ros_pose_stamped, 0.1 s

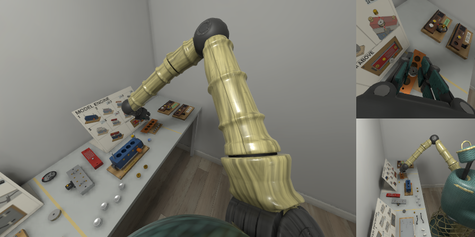R 839 -223 118, 50 -45 -74, -66 -75 0, 23. Base. Camera 124 -47 622, 68 -43 -60, -53 -85 0
pose: {position: {x: 0.8391, y: -0.2228, z: 0.1177}, orientation: {x: 0.872, y: -0.329, z: 0.338, w: 0.129}}
gripper: {position: 0.0227}
base: {forward: 0.0000, left: 0.0000, turn_left: 0.000}

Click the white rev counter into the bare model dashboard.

pose: {position: {x: 0.8454, y: -0.2754, z: 0.1143}, orientation: {x: 0.892, y: -0.271, z: 0.345, w: 0.107}}
gripper: {position: 0.0000}
base: {forward: 0.0001, left: 0.0000, turn_left: 0.000}
